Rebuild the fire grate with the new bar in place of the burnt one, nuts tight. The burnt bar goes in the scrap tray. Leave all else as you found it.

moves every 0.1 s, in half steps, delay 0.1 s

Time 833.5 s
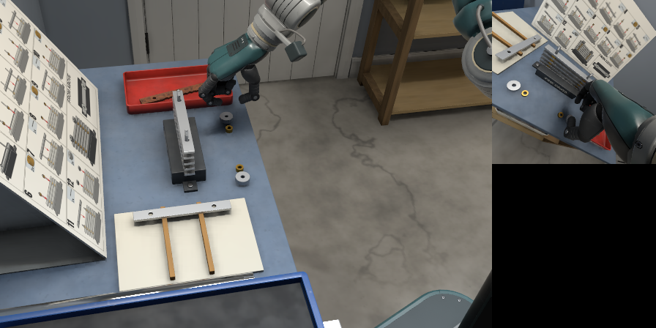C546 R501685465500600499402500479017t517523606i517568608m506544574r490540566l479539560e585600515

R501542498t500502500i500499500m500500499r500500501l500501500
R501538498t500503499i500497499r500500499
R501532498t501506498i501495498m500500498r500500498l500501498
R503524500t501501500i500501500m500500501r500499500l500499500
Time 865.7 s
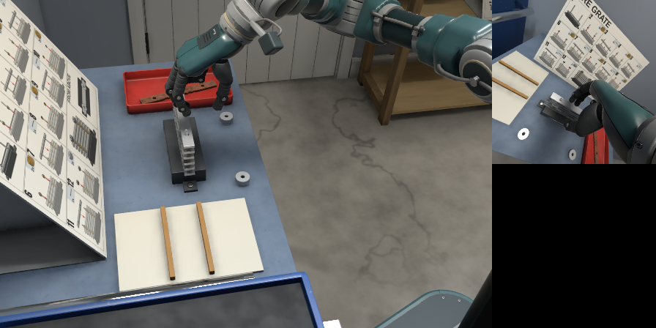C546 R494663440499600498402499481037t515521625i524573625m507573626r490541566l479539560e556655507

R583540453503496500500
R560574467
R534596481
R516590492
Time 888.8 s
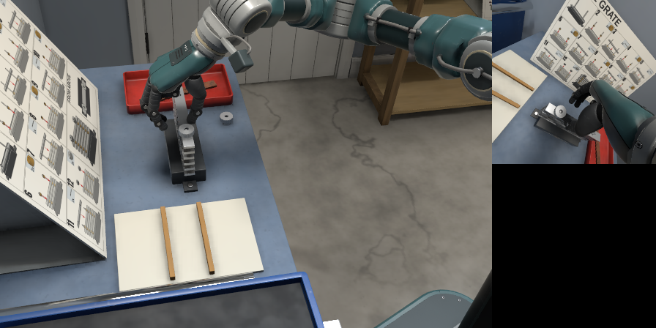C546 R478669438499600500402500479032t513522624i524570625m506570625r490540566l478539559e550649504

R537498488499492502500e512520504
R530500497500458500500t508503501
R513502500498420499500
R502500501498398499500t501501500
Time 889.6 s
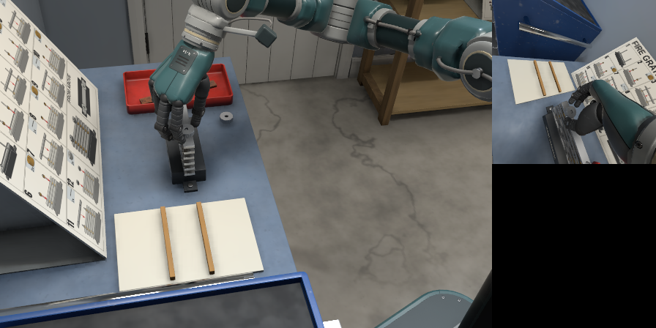C546 R483668435499600499446499416025t515527625i524566626m506568626r490540566l478539559e551655503

R503500500t500500499i500494500m500494500
Rt500499500i500494500m500494500
Rt500502499i500498499m500499499
Rt501515497i499495498m500496498r500500499l501500499
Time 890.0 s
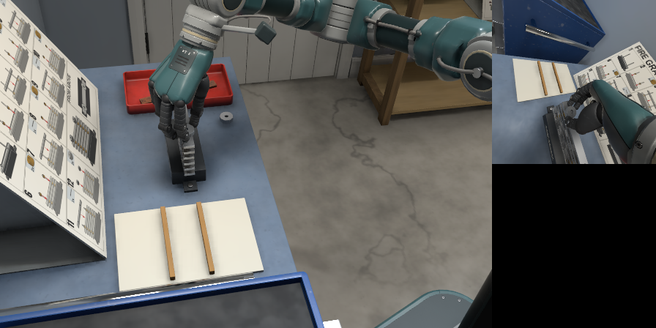C546 R483668435499600499447498415020t515527625i524561626m506562626r490540566l478539559e551656503

Rt503528491i498490496m500490495r500500497l501501498
Rt504535486i497484494m499485493l501501497
Rt503533486r500500497
Ri496482493m499484493r500500497l500500498
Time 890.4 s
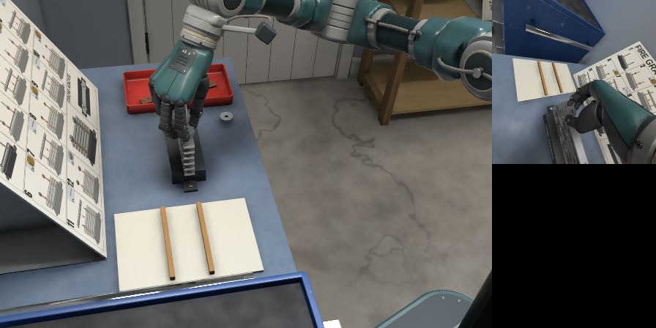C546 R483668435499600499447499415016t516531624i525561625m506562625r490540563l479540557e551656503

Rt503532486r500500497l500500498
Rr500500497l500500498
R500498500500506500500
R501498498502538501500r500501497l500501498
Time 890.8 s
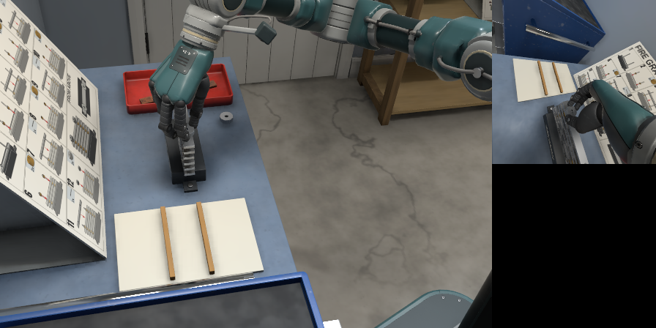C546 R483668435499600499447499416016t516531624i523561625m505561625r490540560l479540554e552656503

R503498500502578501500
R503498500500602500500
R501498498500604500500r500501498l500501498
R500498500500580503500
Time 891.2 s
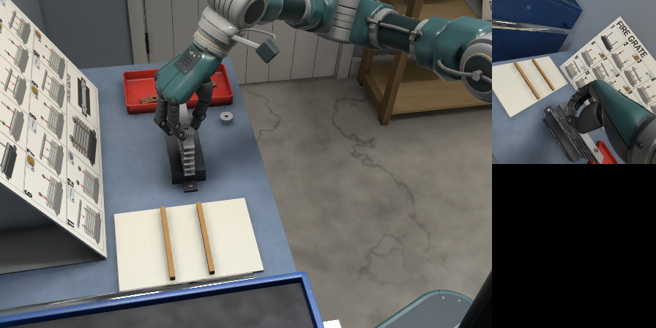C546 R483669435499600499410499456015t512531624i523560625m506562625r490541558l478541553e552653505

R502498501500552503500
R502496501500536500500t509533486i498484494m500484492r499501499
R500496500500532500500e497392510
R500496503500534500500e507352508
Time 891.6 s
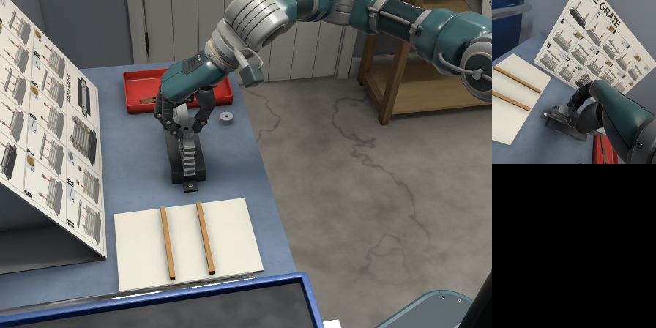C546 R483669435499600500400499492015t510531624i524559625m507562625r490542556l478542551e551638506

R502496501500534500500t511533485i496486494r500501500
R502494501500540500500
R502494501498562499500
R500494500497578500500t512533485i496484493
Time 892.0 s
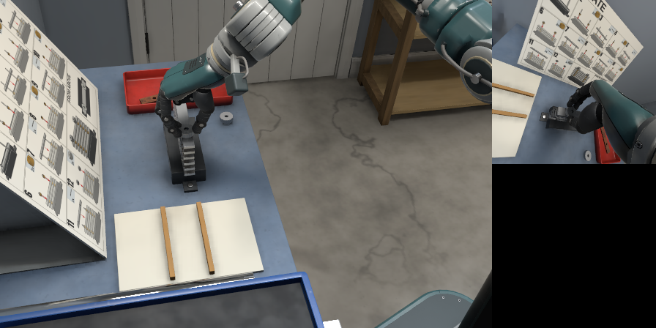C546 R483669435499600500402499519015t511531624i524560625m508562625r490543556l478542551e550612501

R501494498500558500500
R501494498
R503494500500506500500
Rt513534485m498483492
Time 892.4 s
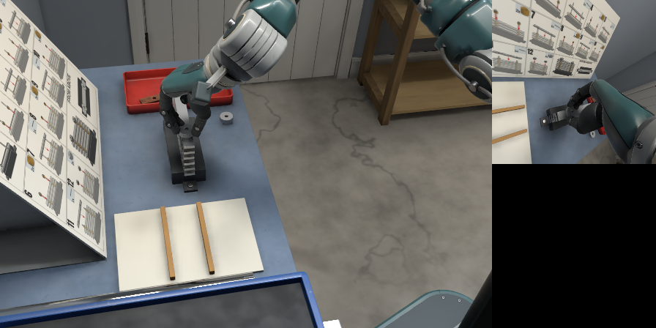C546 R483669435499600500413499550015t511530624i523560625m508562625r490543556l478542551e546603494

hold
R503498500500500500500
Rt514534485
hold
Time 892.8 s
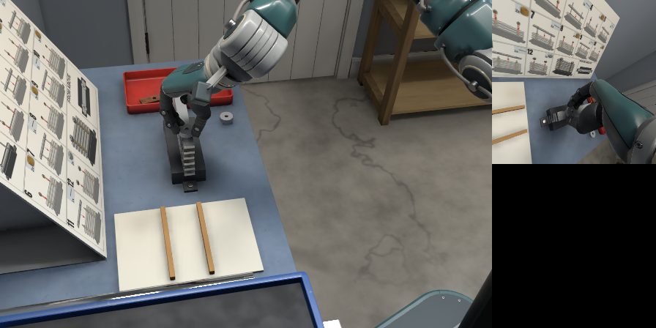C546 R483669435499600500413499549015t511531624i523560625m507562625r490543556l478542551e546603494

hold
Rt513530488i498486495m498485493
R503496500t505513496i499494498m499494497
R503494500500502500500t499500500i500501500m501500500
Rt499499500m501501500
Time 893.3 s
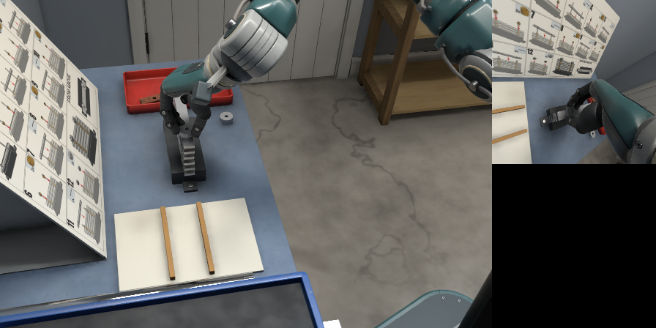C546 R483669435499600500413499549016t512530624i524560625m506563625r490543556l478542551e546603494

Rt500498500i499502500m501502500
R503496500t501499500i499502500m500502500
Rt501496500i500504500m500504500
Rt502494500i500509500m499507500r500498504l500499501
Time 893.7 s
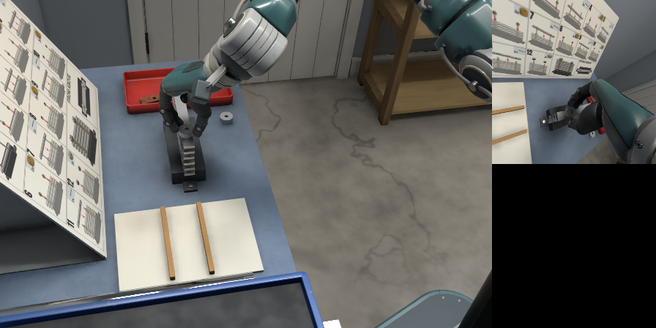C546 R483668435499600500413499550022t511527624i523563626m508565626r490543556l478542551e546603494

Rt503495500i500507500m499505500r500499504l501498505
Rt503498500r500498507l500498504
hold
Rr500499505l501498503
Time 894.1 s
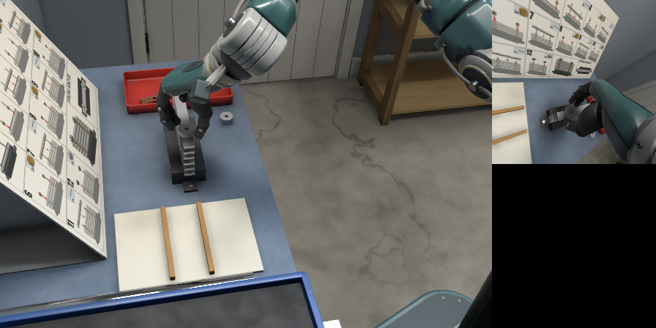C546 R483668435499600500413499550033t514522624i523571626m507571626r490541562l478540555e546603494

Rr500500502l501499503
Rr500500502
hold
Rr500500501l500500501
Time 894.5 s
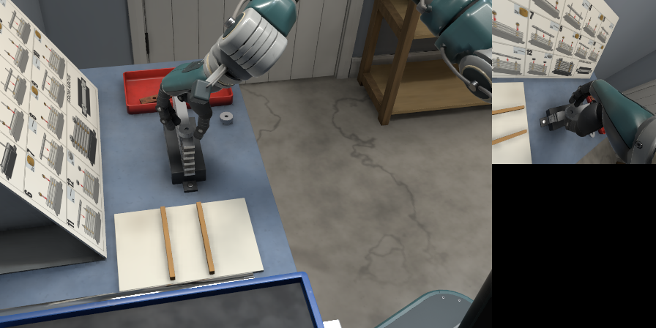C546 R483668435499600500413499550033t515523624i523571626m507571626r490540566l479538559e546603494

hold
Rl500501501
R504498501l500501501
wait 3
R503486500
R504474505500498500500
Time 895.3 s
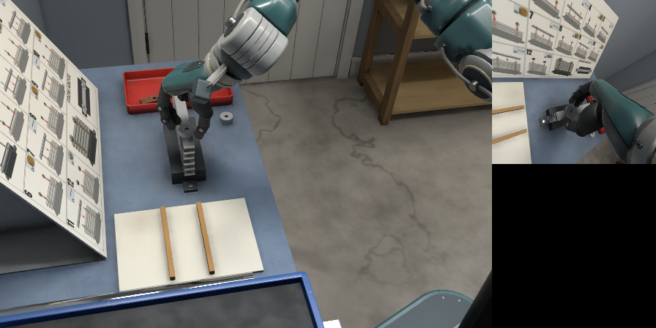C546 R483668435499600500413499550033t515523624i523571626m507571626r490540566l478539559e546603494

R512470527500490500500
R523476550500482500500t500498500i500502500m500502500e533602573
R525486554500480500500e524662571
R519496532500478500500e501696536
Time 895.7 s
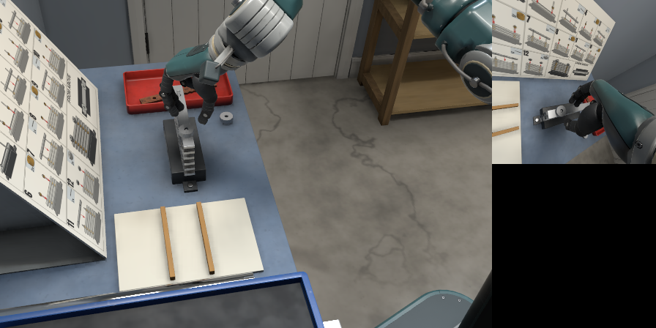C546 R486663442499600499410499543035t515522624i523571626m507572626r490540566l478539559e552621506

R514502518503478500500e487714490
R516504519503480500500e491692466
R518504526501482498500e509632474
R519502532501484498500e520580487
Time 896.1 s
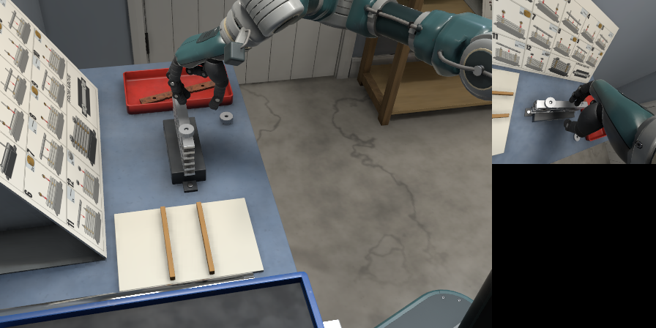C546 R488663447498600499404498528037t515521624i523573626m507573626r490540566l478539559e551658502

R516500535503482500500
R523500550501468498500
R534500574500450500500e562572507
R540516586500446500500e584566518
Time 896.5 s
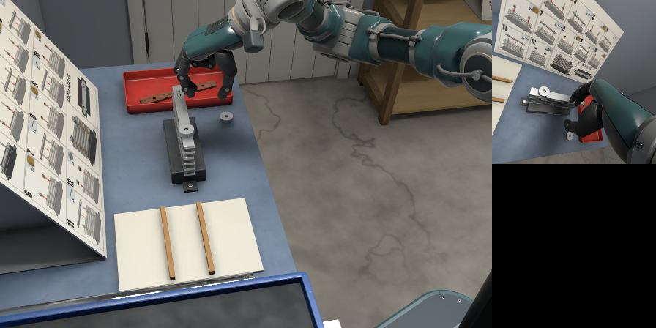C546 R492663456499600499400499509037t515521624i523573626m507573626r490540566l478539559e559672502

R538538582502454501500e593552523
R529566562502470501500e586554510
R518590536502484501500e578562494
R509596514
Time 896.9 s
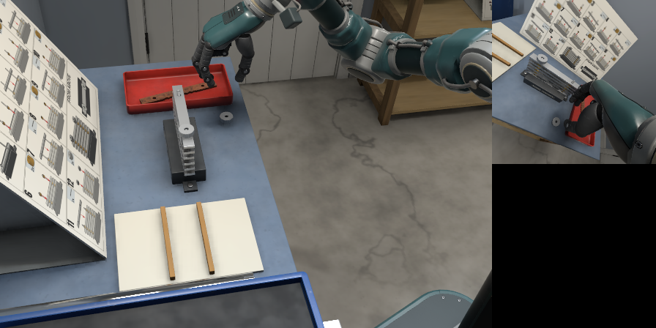C546 R498673472498600499402498481037t515521624i523573626m507573626r490540566l478539559e577684504

R505586504
R503558500
hold
R501504498
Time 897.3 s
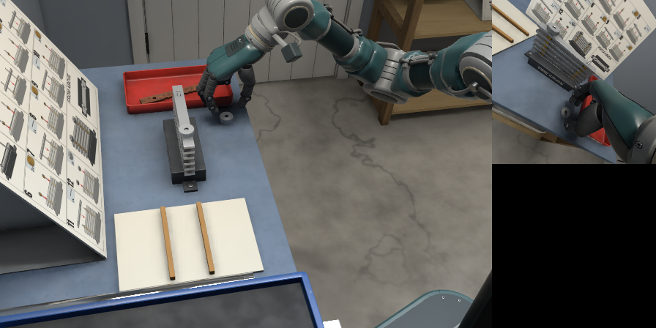C546 R499688473498600499402498479037t515521624i523573626m507573626r490540566l478539559e585690501

hold
hold
R501498498
hold
R500498497
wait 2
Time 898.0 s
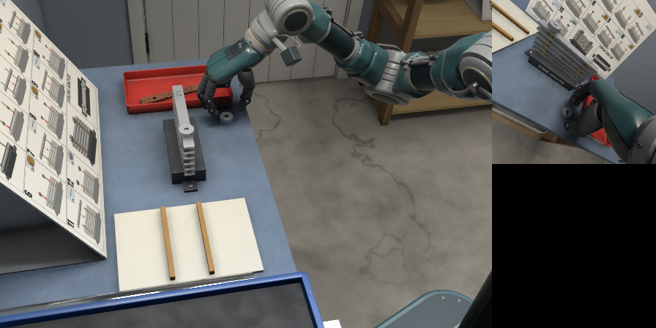C546 R499688473498600500402498479037t515521624i523573626m507573626r490540566l478539559e584690501

hold
R501510498
R501522498
R501526498
R501518498500498500500
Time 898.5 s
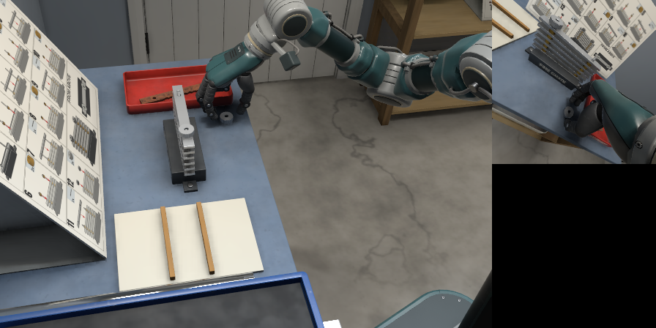C546 R499692472498600500402498479037t515521624i523573626m507573626r490540566l478539559e586691501

R501510498
hold
hold
Rt500503500i500497500m500496500
Rt500506500i500495500m500494500
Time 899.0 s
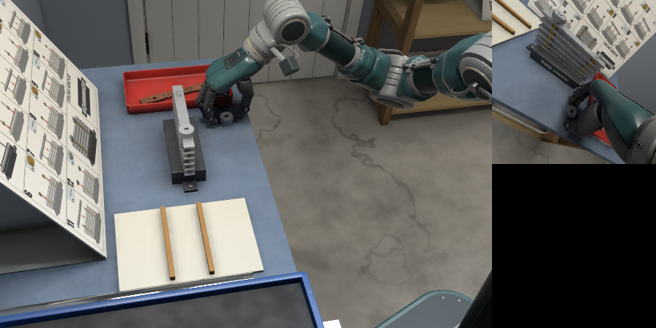C546 R499693472498600500402498479037t515521624i523573626m507573626r490540566l478539559e587692500

Ri500495500
Rt500505500i500494500m500494500
Rt500504500i500494500m500494500
Rt500504500i500494500m500494500
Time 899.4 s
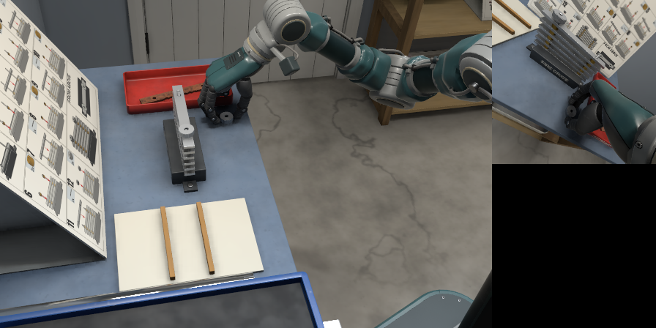C546 R499693472498600500402498479024t515527624i523566626m507565626r490540566l478539559e587692500

Rt500504500i500494500m500494499
Rt500501500i500499500m500498499
Rt501508498i500497499m500496498r500500499l501500499
Rt501515496i499494498m499494497r500500497l501500497
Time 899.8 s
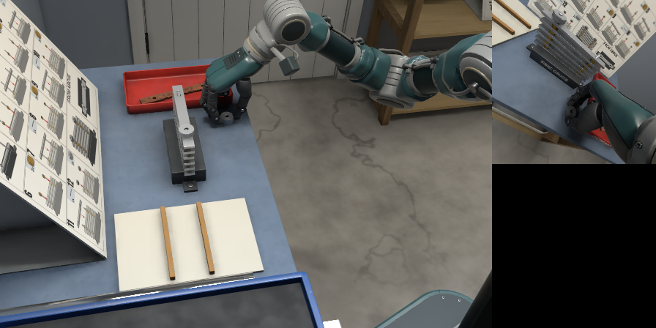C546 R499693472498600500402498479020t515527625i524562626m507562626r490540566l478539559e587692500

Rt502518494i499492497m499492496
Rr500500497
Rt501517495i498490497m500490497r500500497l500500498
Rl501500498
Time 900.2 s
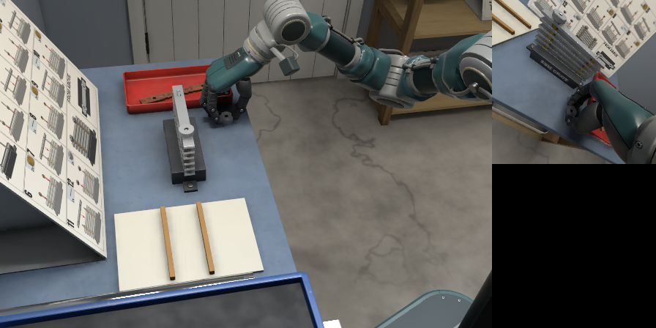C546 R499693472498600500402498479016t515530624i524562625m506561625r490540563l479539556e587692500

Rr500500497l501501498
Ri499491497r500500497l500501498
hold
R501496498t501518494m499491496r500501497l500500498
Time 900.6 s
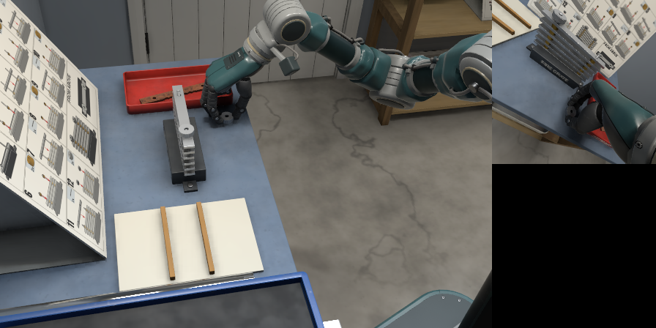C546 R499693472498600500402498479017t515529624i524561626m506561626r490540559l479540554e587692500

R501478498
R501456498l500501498
R501434498
R500420497r499501499
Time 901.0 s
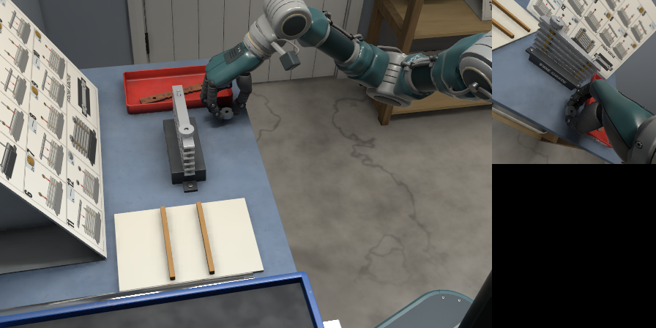C546 R499688472498600500402498479016t515530624i524561625m506561626r490541557l479541552e583689502

R495404494
R487398490
R466410479t502517495m500491496r500502499l500501500
R444432468
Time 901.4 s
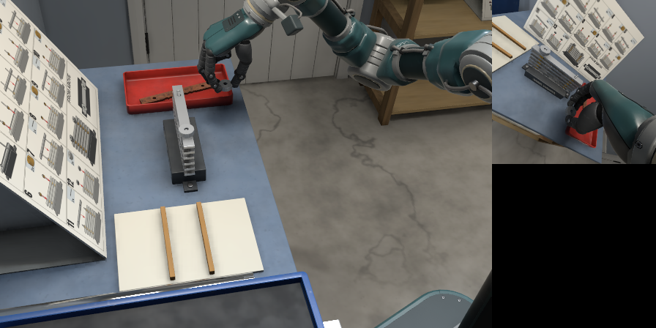C546 R496668471498600500402498479016t515530624i524561625m506561626r490542556l478541551e569676505

R426462459e445416513
R418488456
R435508463
R461518475
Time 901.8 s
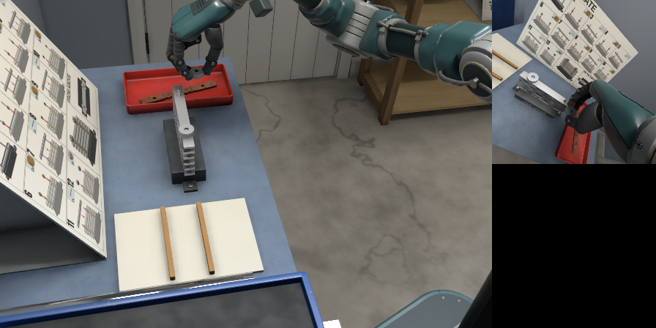C546 R481662463499600500402499478016t515530624i524561625m506561626r490543556l478542551e559660507

R484514488
hold
hold
R503500500
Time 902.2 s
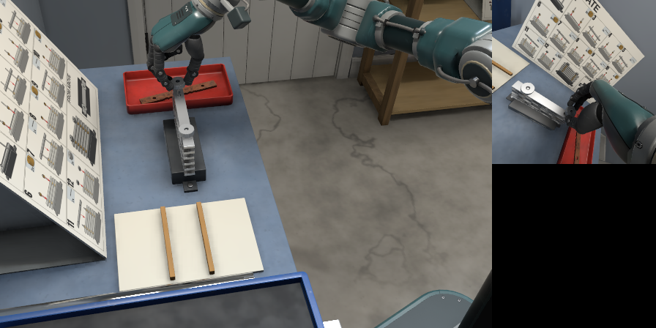C546 R477664461499600500402499479016t515530624i524561625m506561626r490543556l478542551e559660507

hold
hold
hold
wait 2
R506500499
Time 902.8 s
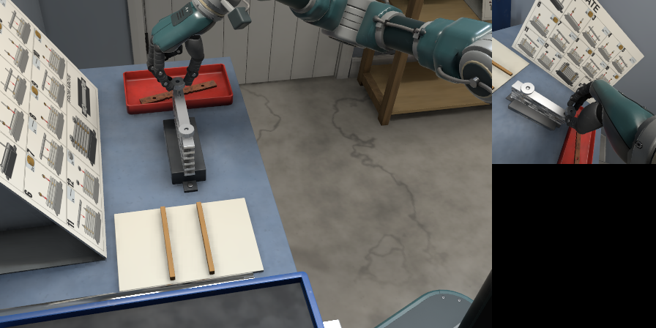C546 R477664461498600500402498478016t515530624i524561625m506561626r490543556l478542551e559660507

R504504501
R503506500
R503508500
R503510500
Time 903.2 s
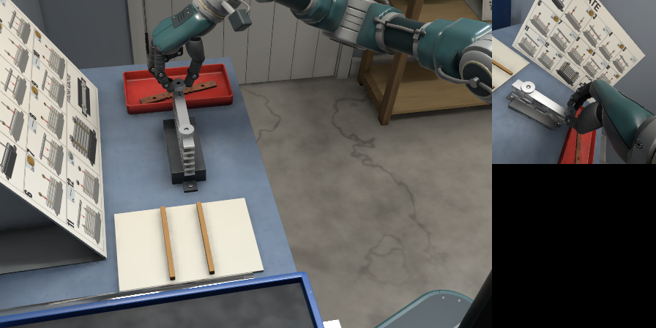C546 R477666461498600500402498478016t515530624i524561625m506561626r490543556l478542551e559661507

R503510500
R503506500
R503502500
R503500500t500518495i498491497
